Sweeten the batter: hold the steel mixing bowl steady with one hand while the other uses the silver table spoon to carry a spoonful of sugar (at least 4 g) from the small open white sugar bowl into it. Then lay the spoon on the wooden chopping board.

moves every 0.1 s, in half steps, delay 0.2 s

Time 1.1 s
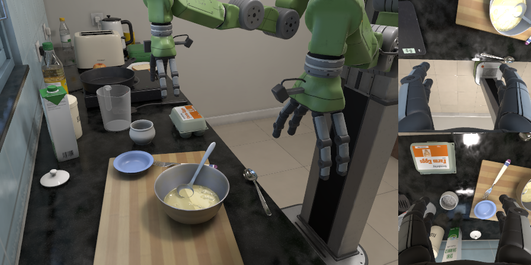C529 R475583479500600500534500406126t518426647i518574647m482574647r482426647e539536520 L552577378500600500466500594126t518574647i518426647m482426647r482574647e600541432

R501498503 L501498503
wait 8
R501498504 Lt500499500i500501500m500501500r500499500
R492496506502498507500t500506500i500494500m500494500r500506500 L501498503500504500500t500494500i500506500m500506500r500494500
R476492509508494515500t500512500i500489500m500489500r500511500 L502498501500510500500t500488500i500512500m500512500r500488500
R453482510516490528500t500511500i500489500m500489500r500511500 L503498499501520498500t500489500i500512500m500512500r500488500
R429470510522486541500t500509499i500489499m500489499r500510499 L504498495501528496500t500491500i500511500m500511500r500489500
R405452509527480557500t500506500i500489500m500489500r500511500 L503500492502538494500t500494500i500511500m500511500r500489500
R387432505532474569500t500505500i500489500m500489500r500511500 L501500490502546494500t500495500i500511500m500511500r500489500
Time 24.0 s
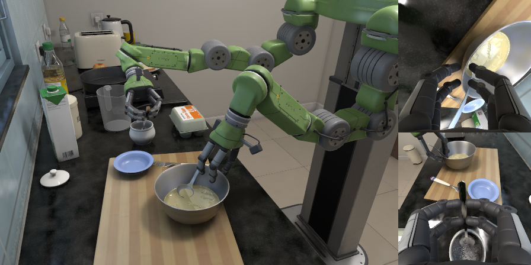C529 R461610476529562427407500463005t518488630i518509630m482509630r482491631e518575539 L510621419464593490441469426013t518515647i518485647m482485647r482515647e594604450

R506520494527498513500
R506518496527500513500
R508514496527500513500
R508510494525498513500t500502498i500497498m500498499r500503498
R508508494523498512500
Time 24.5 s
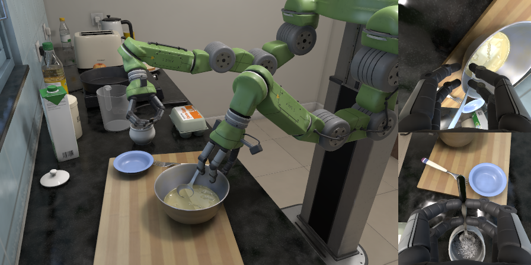C529 R462616474522581446408499462005t518488630i518509630m482508630r482491631e521575532 L510621419464593490441469426013t518515647i518485647m482485647r482515647e594604450

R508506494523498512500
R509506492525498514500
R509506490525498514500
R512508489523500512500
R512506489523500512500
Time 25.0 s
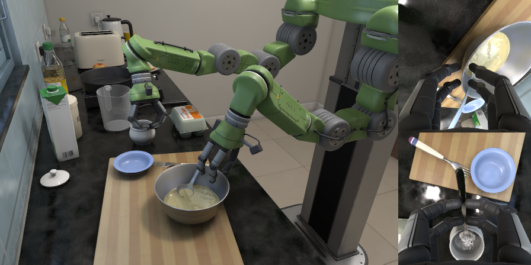C529 R463619473513593466409497460005t518488630i518508629m482508630r482492630e524575525 L510621419464593490441469426013t518515647i518485647m482485647r482515647e594604450

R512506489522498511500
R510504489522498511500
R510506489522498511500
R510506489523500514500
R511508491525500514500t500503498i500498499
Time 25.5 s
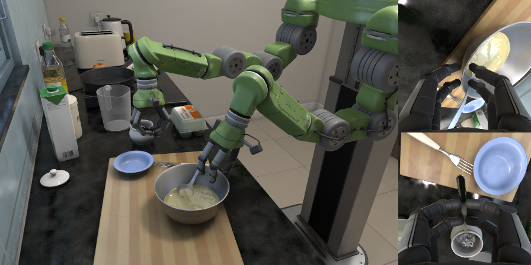C529 R464622470503599485409497458005t518488630i518509629m482509630r482491630e528575517 L511621419464593490441469426013t518515647i518485647m482485647r482515647e594604450

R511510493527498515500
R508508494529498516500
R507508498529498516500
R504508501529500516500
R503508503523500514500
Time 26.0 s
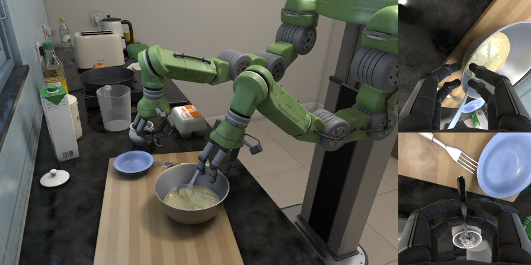C529 R466624468491599508410495456005t518488630i518509629m482509630r482491630e532576509 L511621419464593490441469426013t518515647i518485647m482485647r482515647e594604450

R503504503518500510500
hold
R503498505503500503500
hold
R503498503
